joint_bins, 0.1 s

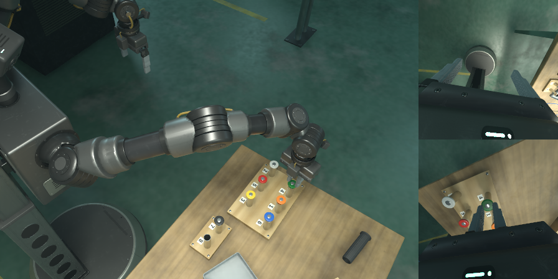R joints -58 141 5 50 -48 57 105, 558 -659 111, 0 1 -100, 0 -100 -1, 20. L joints 153 -11 -133 91 -26 60 -156, 457 -34 287, 0 0 -100, 0 -100 0, 110. Torso joints 660. Camera -73 -904 1127, 44 43 -79, 70 -72 0

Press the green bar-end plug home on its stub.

125 127 129 127 129 127 129 46 128 127 128 127 128 128 128 255 128
